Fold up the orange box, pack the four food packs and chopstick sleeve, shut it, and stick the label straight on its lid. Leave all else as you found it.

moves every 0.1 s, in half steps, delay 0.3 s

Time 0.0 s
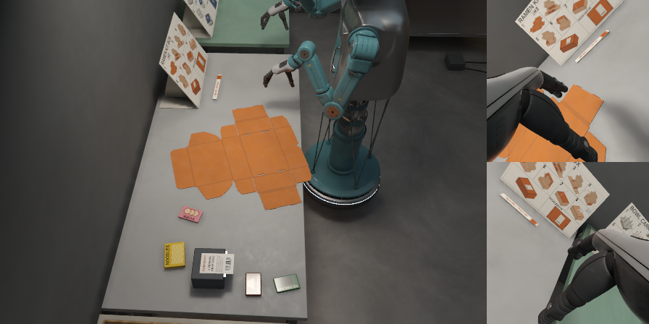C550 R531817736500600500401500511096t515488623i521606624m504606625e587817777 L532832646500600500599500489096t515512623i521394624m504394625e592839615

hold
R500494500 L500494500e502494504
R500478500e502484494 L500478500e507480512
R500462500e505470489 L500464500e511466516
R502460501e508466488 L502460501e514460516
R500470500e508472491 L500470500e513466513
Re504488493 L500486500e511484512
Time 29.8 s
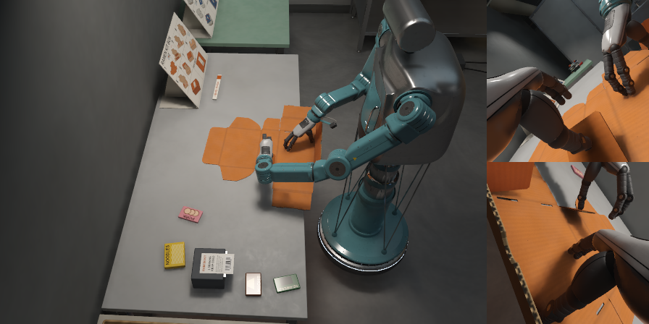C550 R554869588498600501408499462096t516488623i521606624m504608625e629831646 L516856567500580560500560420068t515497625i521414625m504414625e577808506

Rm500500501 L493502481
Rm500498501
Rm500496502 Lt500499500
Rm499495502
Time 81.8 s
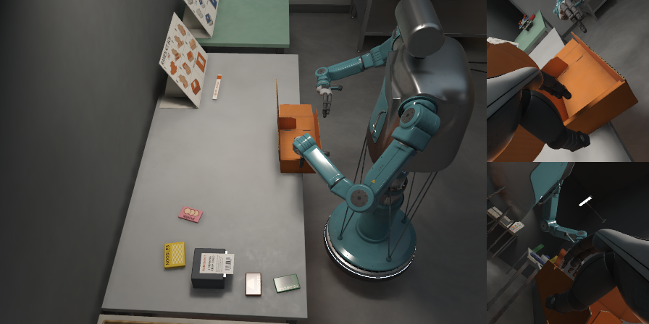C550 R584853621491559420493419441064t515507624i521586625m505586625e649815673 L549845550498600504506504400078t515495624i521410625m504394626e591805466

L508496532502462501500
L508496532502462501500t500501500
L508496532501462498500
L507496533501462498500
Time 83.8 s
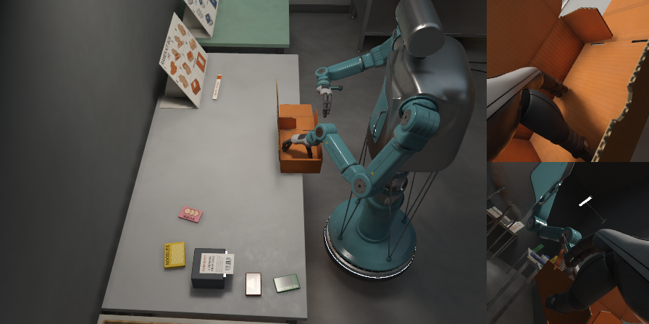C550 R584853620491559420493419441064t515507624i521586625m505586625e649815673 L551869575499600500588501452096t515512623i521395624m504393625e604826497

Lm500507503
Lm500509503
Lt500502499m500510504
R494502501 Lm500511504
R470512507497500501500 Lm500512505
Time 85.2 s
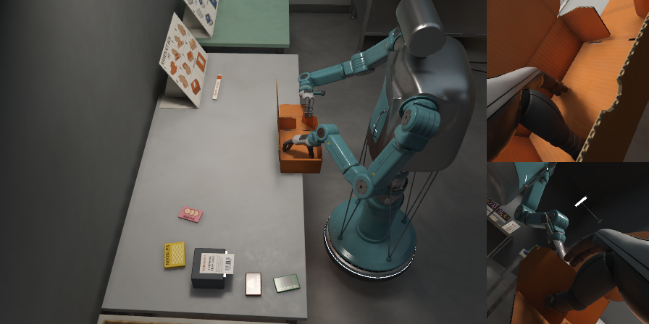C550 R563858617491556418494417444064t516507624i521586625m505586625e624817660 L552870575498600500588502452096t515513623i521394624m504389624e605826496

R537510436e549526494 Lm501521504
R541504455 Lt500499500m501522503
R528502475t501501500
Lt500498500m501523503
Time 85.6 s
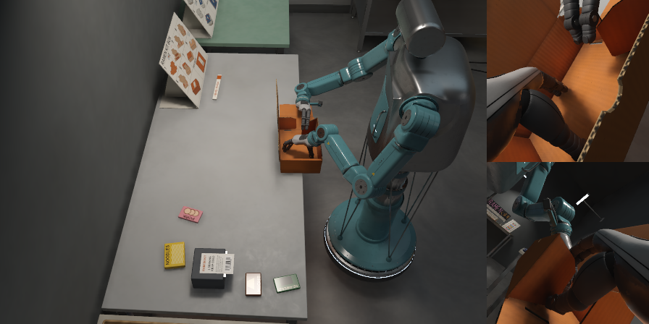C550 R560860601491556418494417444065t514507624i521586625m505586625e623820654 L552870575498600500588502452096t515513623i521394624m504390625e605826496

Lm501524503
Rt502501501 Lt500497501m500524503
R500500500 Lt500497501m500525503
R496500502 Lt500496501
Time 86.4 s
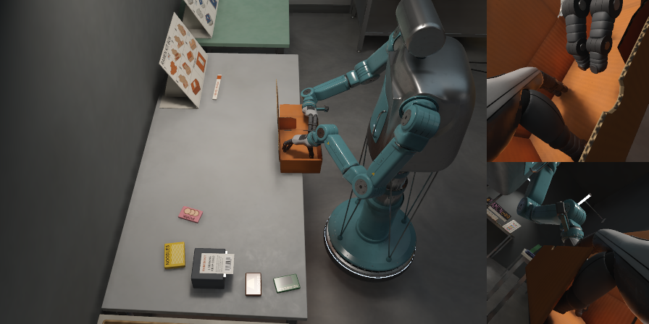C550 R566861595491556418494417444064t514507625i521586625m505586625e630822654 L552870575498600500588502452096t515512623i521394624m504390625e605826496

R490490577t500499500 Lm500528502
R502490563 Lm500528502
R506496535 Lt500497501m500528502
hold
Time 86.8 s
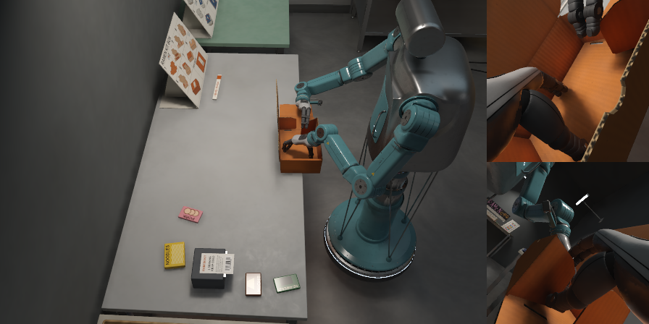C550 R559859607491556418494417444062t516509625i521586625m505586625e621818655 L552870575498600500588502452096t516510623i521394624m504391625e605826496

R500500500 Lm500528502
hold
hold
hold
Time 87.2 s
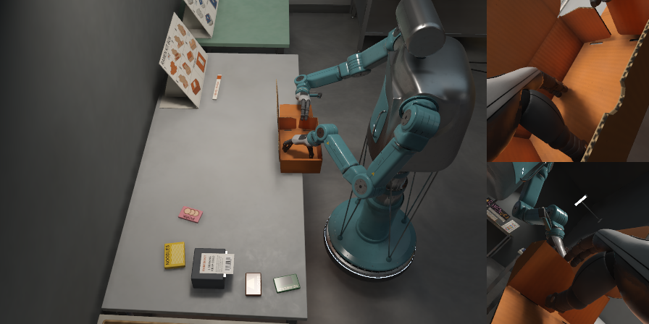C550 R560858616490556418494417444063t516508625i521586625m505586625e621816658 L552870575498600500588502452096t515509623i521394624m504393625e605826497

Lt501499500m501526502
hold
hold
Lm501524502
hold
Lt500498500m501523503
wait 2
Lt500499501m500522503
Lm500522502
hold
Lm500521502
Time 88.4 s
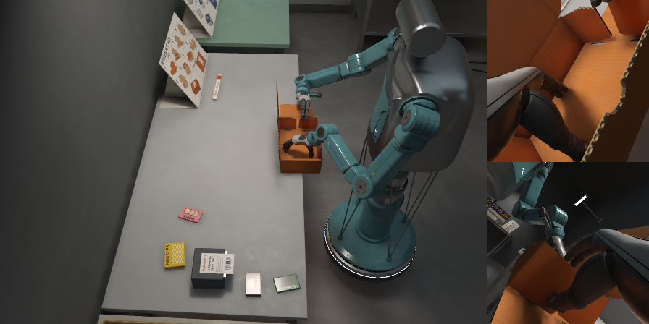C550 R560858616491556418494417444063t516508625i521586625m505586625e621816659 L552869575498600500588502452096t516507623i521394624m504395626e605826496

Lt500500499
Lm501520502
hold
Lm501519502
hold
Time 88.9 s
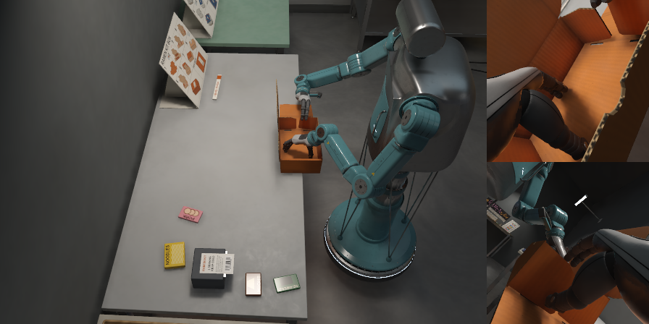C550 R560858616491556418494417444063t516508625i521586625m505586625e621816659 L552869575498600500588502452096t516507623i521394624m504396626e605826496

hold
Lm500518502
hold
hold
Lm500518502
Lm501517502
hold
hold
Lt500501500m500517502
Lm500516502
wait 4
Lm501516503
Lm501515503
hold
hold
Lm500515503
hold
hold
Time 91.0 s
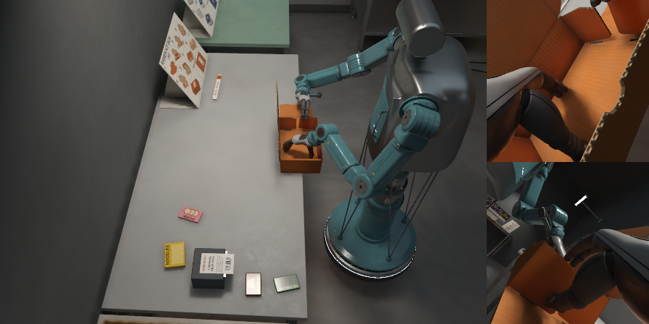C550 R560858616491556418494417444063t516508625i521586625m505586625e621816659 L552869575498600500588502452096t516507623i521394624m504394625e605826496

hold
hold
Lm500515503
hold
Lm500514503
hold
Lm501514503
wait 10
Lt501501500m500513503
hold
hold
R500502500500502500500 B501498502
R502502497 L510532488493502486500 B501495505
R505502496500504500500 L511532486493504486500 B501492508
R508502495498504499500 L513532484493504486500 B502490511
R510502495499506497500 L514532485493504486500 B503489513
R510500492500506500500 L513532484493506486500 B503488514
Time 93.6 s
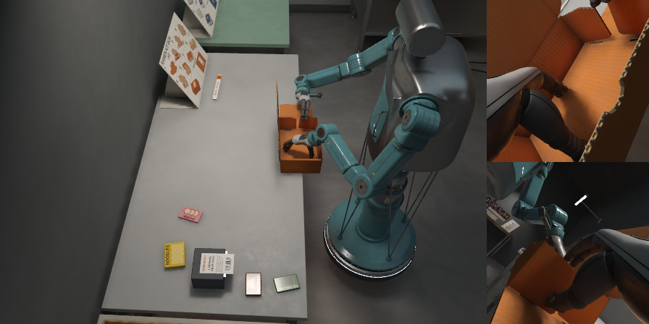C550 R560858616490556418494417444063t516508625i521586625m505586625e621817660 L552869575498600500588502452096t516507623i521394624m504394625e605826497

R513502492500506500500e531504515 L514532483493506486500 B503486515
R513502492500506500500 L514532483491506485500t499500500 B503485515
R512502493500506500500 L513532484491506485500 B503486515
R512500493500508500500 L513534484493506486500t499502501 B503487515
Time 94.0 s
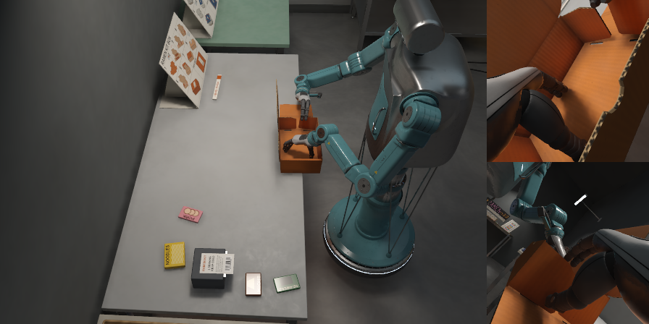C550 R560858616491556418494417444063t516508625i521586625m505586625e623819665 L552869574498600500588502452096t516508623i521394624m504394625e608826498

R512500493500506500500 L513534484493506486500t499504500 B503488514
R509502494500504500500 L514532485493506486500 B503489511
R506502494498504499500 L513532487t500504499m500512503 B502491509
R505502496 L513532487493502486500t500503499 B501494507
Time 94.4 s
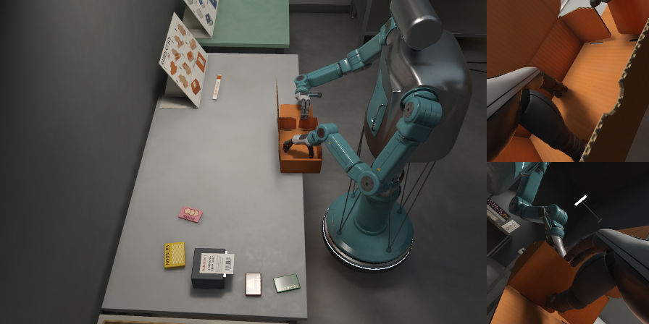C550 R560858616491556418494417444063t516508625i521586625m505586625e624820672 L552869575498600500588501453096t516508623i521394624m504394625e610825499

R502500497500502500500 Lt500503499
Lm501511503 B500499501
hold
hold
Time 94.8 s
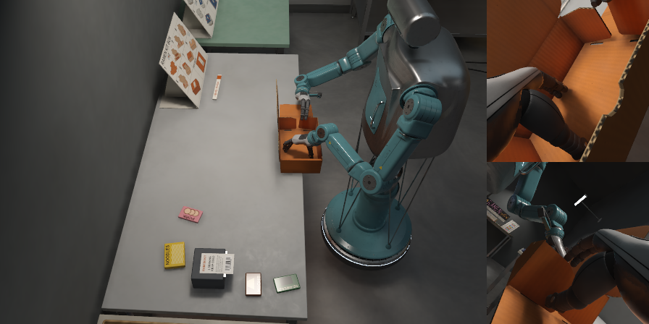C550 R560858616491556418494417445063t516508625i521586625m505586625e624820676 L552869575498600500588502453096t515512623i521394624m504395625e612825501

R505492532506502499500i500498500m500498500 L504518493495500492500t500499501
R514484564511506498500t500502500m500499500 L509530489494500487500
R518482590513508499500t500512499i500492500m500496499 L512534489492500483500m500511502
R518484597513508499500t499502500i500498500m500499500
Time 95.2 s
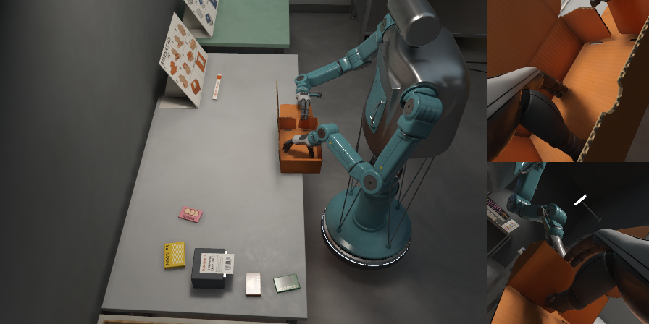C550 R560858616490556418494417444063t516508625i521586625m505586625e624820676 L552869575497600500588502453096t515514622i521394624m504394625e612825501

R512492603512508496500t499498500i500501500e526462552 Lt500499500
R507506603512508496500e513466542
R505526599509508497500e499478523
R502546585508508498500i500501500 Lm499513503
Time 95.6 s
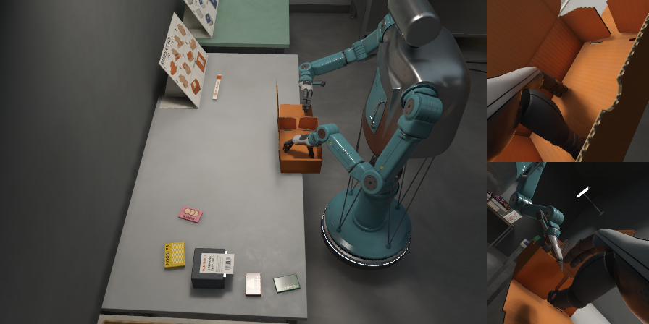C550 R563855633487563424490423438052t516515624i521581625m505583625e632815687 L552869574498600500588502453096t515512623i521394624m505393625e613825500

R500570548506506499500 Lt499499501
R497582508
R497560472
R495524456
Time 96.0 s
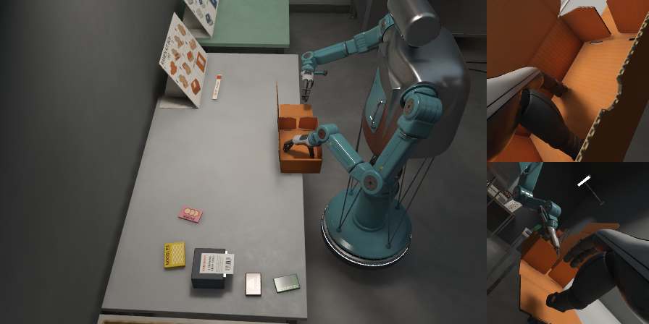C550 R565858651484568429485427433059t515510625i521584625m505584625e632810693 L552870574498600500588502453096t516513623i521394624m505393625e613825500

R498490463 Lm500513503
R499462476 Lm500514503
R498436484e537476536
R496420483e537468543
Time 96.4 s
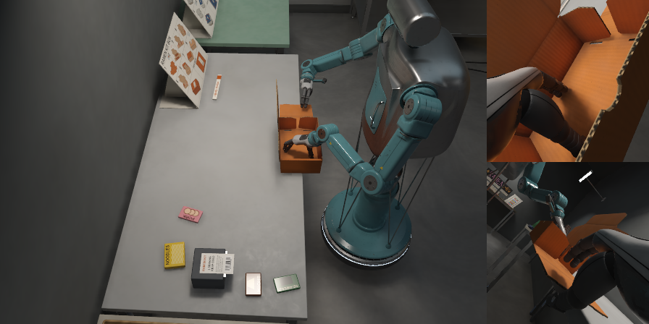C550 R565871651483569430484428433060t515509625i521584625m505584625e627815686 L552870574498600500588502453096t515512623i521394624m504393625e613825500

R497412472503500499500e535464542
R497412460506500499500e529464540
R497416446511500498500
R495424435514500497500t501501500
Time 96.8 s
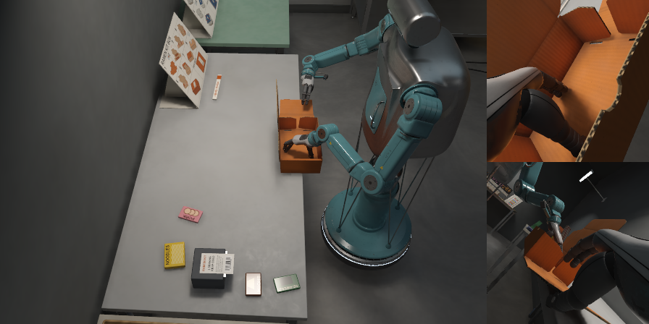C550 R565859647483570431483429432061t515509625i521584625m505584625e635811692 L552870574498600500588502453096t515512623i521394624m504393625e613825500

R494432425517500496500t501502499 Lm500515503
R494442420517500496500
R496456419515500495500t501503500
R494468420515500495500 Lt500499500
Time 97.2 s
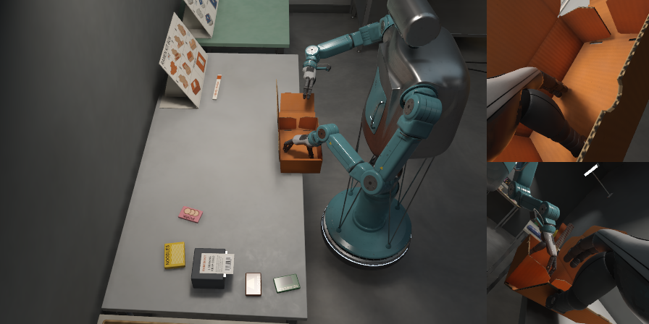C550 R564842636485576437482435426062t515508625i521584625m505584625e639803700 L552870574498600500588502453096t515512623i521394624m504393625e613825500

R495476427514500497500
R495482437511500498500e457494493
R496488462 Lm499515503
R497496491501500498500t500502500
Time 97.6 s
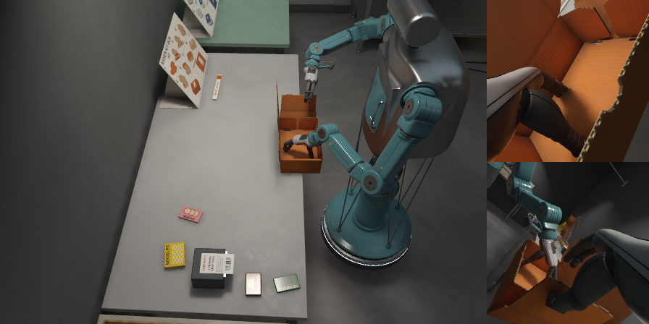C550 R564832620487584447480445419060t515509624i521584625m505584625e632799702 L552870574498600500588502453096t515512623i521394624m504393625e613825500

R498510529
R494518561 Lt500501499
R489526579 Lt500503499m500516504
R484532587 Lt499504498
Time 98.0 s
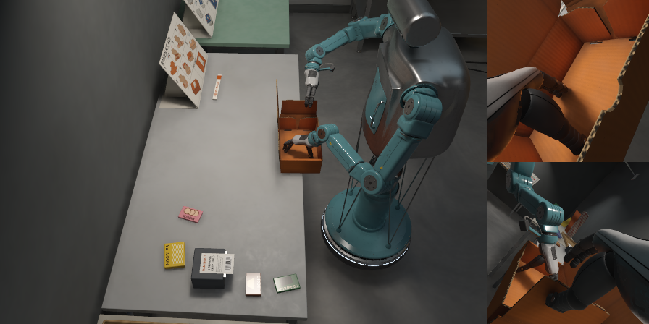C550 R563830612488587451480450416060t516509624i521584625m505584625e626798701 L552870574498600500588502453096t515512623i521394624m504393625e613825500

R477538587 Lt499505498
R469540585503500499500 Lt500501500
R458532583508500498500t500499500 Lt500497502m500516503
R454520582514500497500
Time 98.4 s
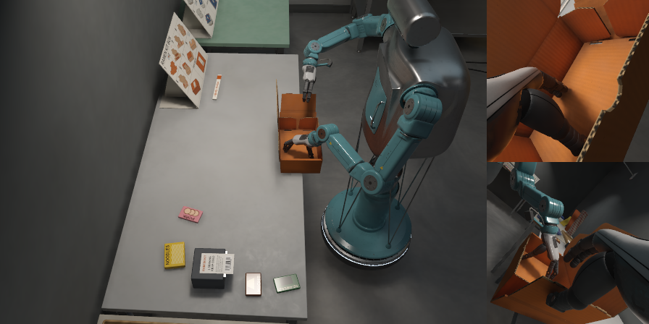C550 R562834627488586451480450416059t516510624i521584625m505584625e631796704 L552869574497600500588502452096t515514622i521394624m504393625e613825500

R466510590517498496500e472480506
R483510596514496497500e482476510 Lt500498501
R495530589498496499500
R497556572482496502500 Lt501498501
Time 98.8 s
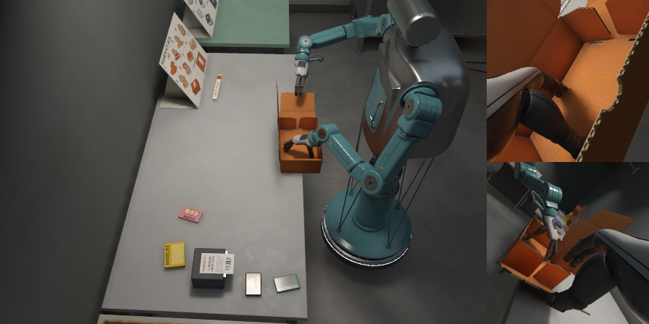C550 R554840645489589455479454414059t516510624i521584625m505584625e629796703 L552869574497600500588503452096t515514622i521394624m504393625e613825500

R498570547473498504500
R500564526472500506500 Lt501498501m499517502
R501542510483500504500
R497518501494500501500
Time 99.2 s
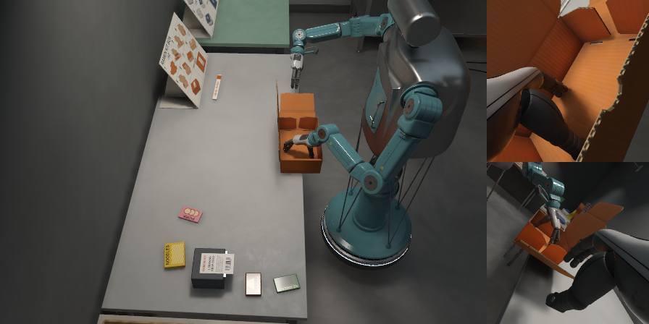C550 R553846663490588454482453414059t516510624i521584625m505584625e625797702 L552869574497600500588502453096t515513623i521394624m504393625e613825500

Lt501497501
R498502499
hold
R498508489500500500500
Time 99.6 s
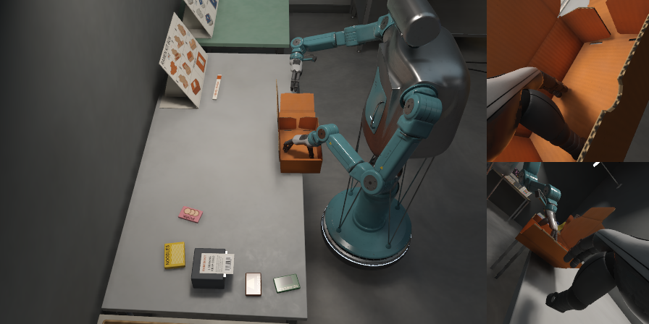C550 R553855666488581442484441421060t516510624i521584625m505584625e620803695 L552870574497600500588502452096t515513623i521394624m504393625e613825500

R496522469497500501500
R497520450497498501500 Lm500517503
R496500440500496500500 Lt500497501
R494474439507496497500e516494513
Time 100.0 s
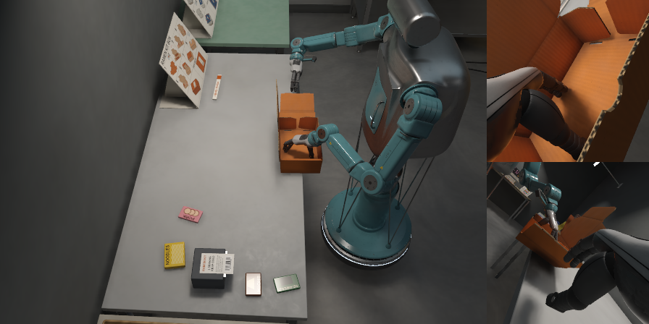C550 R553855666488581442484441421060t516510624i521584625m505584625e620803695 L552870574498600500588502452096t515513623i521394624m504393625e613825500

R494458439514494497500e514480523
R495452437518492498500e507474526
R493454434524492496500m499500500
R494462432529492495500
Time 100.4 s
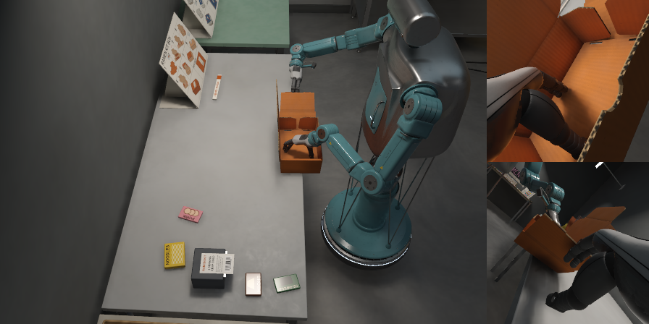C550 R552855654490581443485442420059t516510624i521584625m505584625e621805694 L552870574498600500588502452096t515512623i521394624m504393625e613825500

R493470434534492496500
R493480434535492497500
R493488434535492497500m500501500
R494496436534494496500
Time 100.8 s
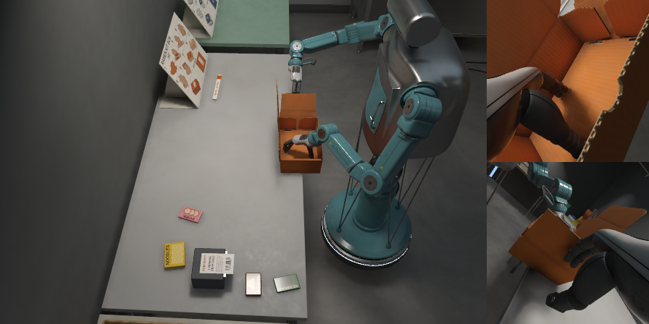C550 R552847641495590458489457410059t516510624i521584625m504584625e620800698 L552870574498600500588502452096t515512623i521394624m504393625e613825500

R495504442535496497500 Lm500518504
R496512455530498498500
R497522472523500498500m501501500
R497528486514500500500
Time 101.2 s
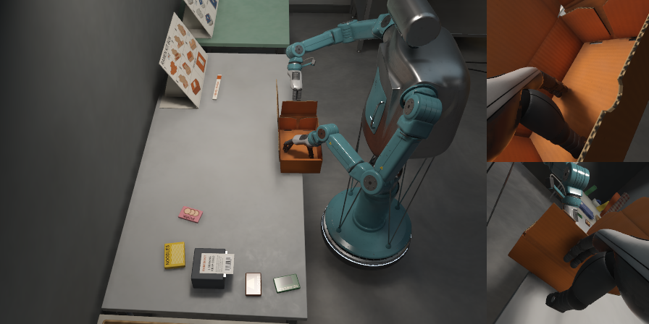C550 R551844629499598482493482402059t516510624i521584625m504584625e611798695 L552870574498600500588502452096t515512623i521394624m504393625e613825500

R499530494
R500528500m500502500
R502532501i500504500 Lm500518503
R501534503m500504501
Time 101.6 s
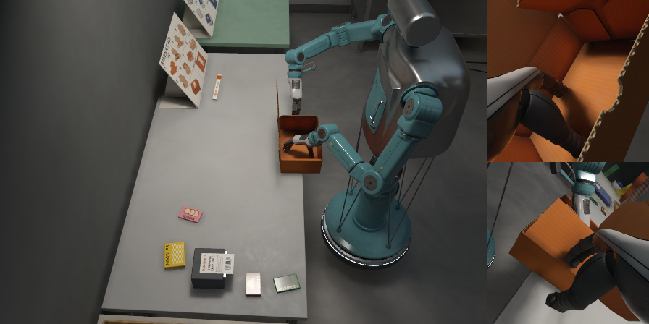C550 R550847623499600499494499400058t516510624i521582625m504583625e605798691 L552869574497600500588502452096t515512623i521394624m504393626e613825500

R501534503i500505501 Lm500518502
R501520503507500497500i500505501 Lt500499500
R501500503
R501488491i500505500m499502502 Lm500518502
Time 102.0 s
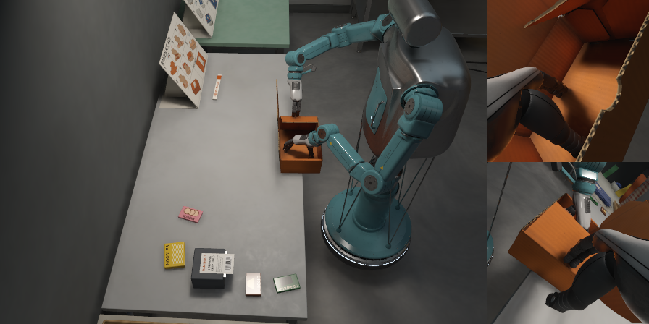C550 R550848622499600497494497400058t515510624i521582625m505583625e605799690 L552869574497600500588502453096t515511623i521394624m504393626e613825500

R500486474
R500488467i500506500 Lt501498501
R499496480
Rm500501500 Lm500518503
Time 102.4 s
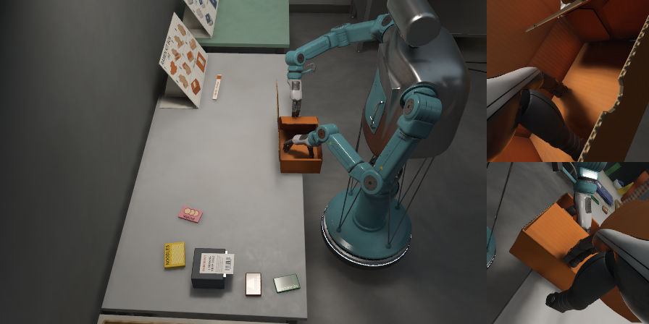C550 R550847622500600499493499400059t515510624i521582626m504585625e604799690 L552870575497600500588502452096t515512623i521394624m504394625e613825500

hold
Rm500499499 Lt500499500
R498506499t500503500i500500499m500497499
R499516494t500505500i500497500m500495499
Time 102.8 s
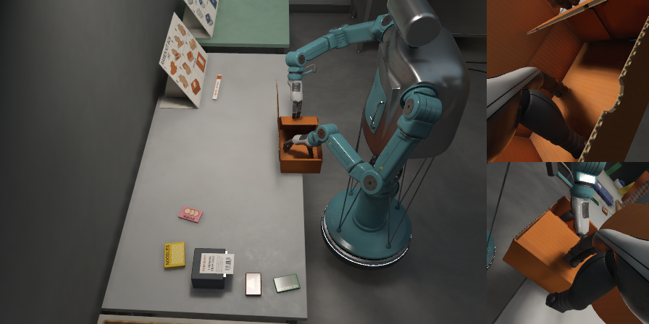C550 R550845618500600500494500400061t515510624i521586626m504586626e602799688 L552870574498600500588502452096t515512623i521394624m504394625e612825500

R498530492i500495500m500495500
R498538489t500504500i500494500m500495500
R498542489t499504500i500495500m500495500
R498546492i500495500m500496501
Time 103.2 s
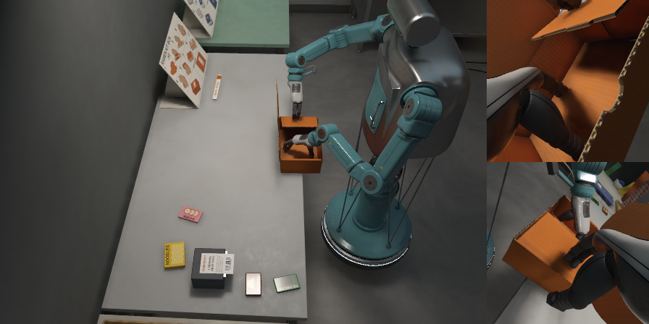C550 R550847617500600500494500400056t516513624i521585625m504582625e602800688 L552870574498600500588502452096t515512623i521394624m504394625e612825500

R499550494t500504500i500495500m500497501 Lt500499500m499518504
R499550497t500504500i500495500m500501501
R498544499t500504500i500501500 Lt500498500
R499536502t500504500
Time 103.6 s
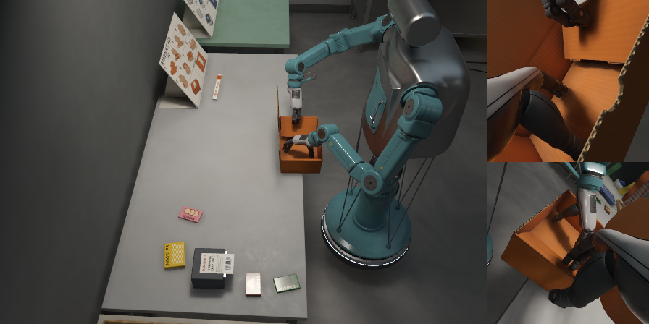C550 R550854615499600499494499400046t515517624i521578625m504578625e602802685 L552870574498600500588502452096t515512623i521394624m504393625e612825500

R498526503t500504500i500501500 Lt500498500m500518503
R496516502t500504500 Lt500498500
R497512501t500504500 Lt501498500
R497512501500500500500t500504500 Lt501498501
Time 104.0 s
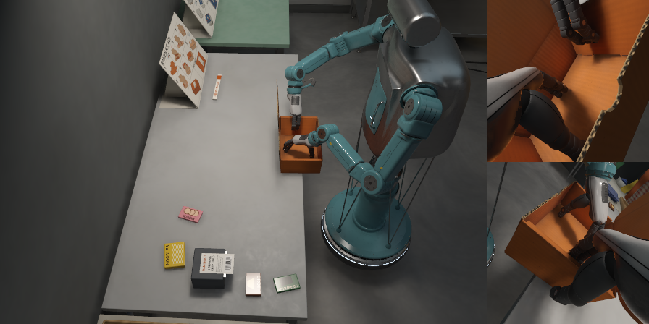C550 R550862614500600500494500400042t515521624i521578625m504579625e603805682 L552869574497600500588502452096t515511623i521394624m504393626e613825500

R498512503497500501500t500503500 Lm500518502
R498512503496500500500t500503500
R498512503496500500500t500503500 Lt500498500
R497514501496500500500t500503500i500499500
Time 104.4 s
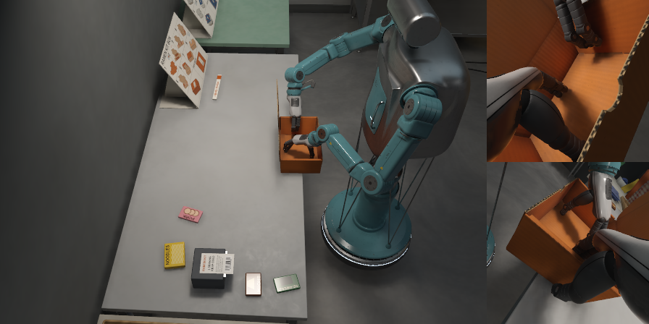C550 R550864614500600500494500400038t515526624i521578625m504579625e603806682 L552869574497600500588502452096t516510623i521394624m504393626e613825500

R499514502496500500500t500503500i500499500m500499500
R498514503496500500500t500503500i500499500m500499500
R498512503i500499500m500499500
R498512503t499503500i500499500m500499500
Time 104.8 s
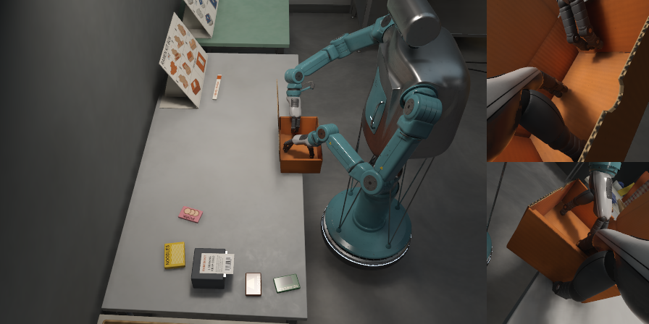C550 R550866614500600495494495400035t516530624i521579625m504579625e604807682 L552869574498600500588502452096t516509623i521394624m504394625e612825500

R499512502500500500500t499503500i500499500m500499500
Rt500503500i500499500m500499500
Rt500503500i500499500m501500500
Rt500503500i500499500
